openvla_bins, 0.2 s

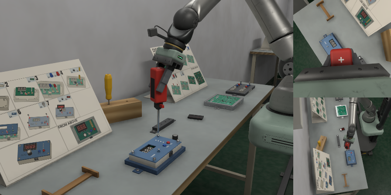R 31 -35 884, -40 91 6, -45 -25 86, 42. Base. Camera 422, 0 -96 -28

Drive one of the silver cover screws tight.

128 130 129 128 128 128 2 128 128 128
